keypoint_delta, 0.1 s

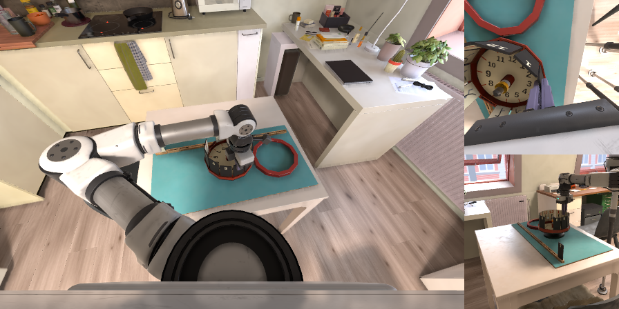R 25 532 334, 0 100 1, 40 1 -92, 3. Base. Head 0 54. Camera 1420, 0 81 59, 100 0 0

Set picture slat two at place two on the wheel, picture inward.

R500499501496500508504500488 B500500500
